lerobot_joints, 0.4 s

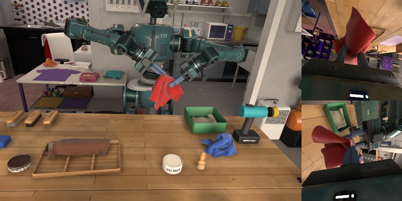R joints 109 34 -105 99 142 -39 42, 466 37 323, 1 81 -58, 0 58 81, 2. L joints 88 51 -83 102 124 -59 -47, 461 79 276, -1 -75 -66, 100 0 -1, 31. Torso joints 496. Base. Camera 1352 -60 604, -90 5 -43, 3 100 6
{"right_j1.pos": 108.6, "right_j2.pos": 34.0, "right_j3.pos": -104.8, "right_j4.pos": 98.5, "right_j5.pos": 141.6, "right_j6.pos": -39.0, "right_j7.pos": 42.2, "right_grip.pos": 2, "left_j1.pos": 87.6, "left_j2.pos": 50.9, "left_j3.pos": -83.0, "left_j4.pos": 102.4, "left_j5.pos": 123.7, "left_j6.pos": -58.6, "left_j7.pos": -47.0, "left_grip.pos": 28, "t1.pos": 496.2, "forward.pos": 0.0, "left.pos": 0.0, "turn_left.pos": 0.0}

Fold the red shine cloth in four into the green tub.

{"right_j1.pos": 108.6, "right_j2.pos": 34.0, "right_j3.pos": -104.8, "right_j4.pos": 98.5, "right_j5.pos": 141.6, "right_j6.pos": -39.0, "right_j7.pos": 42.2, "right_grip.pos": 0, "left_j1.pos": 87.7, "left_j2.pos": 51.2, "left_j3.pos": -82.8, "left_j4.pos": 102.3, "left_j5.pos": 123.8, "left_j6.pos": -59.1, "left_j7.pos": -47.0, "left_grip.pos": 45, "t1.pos": 496.2, "forward.pos": 0.0, "left.pos": -0.2, "turn_left.pos": 0.0}
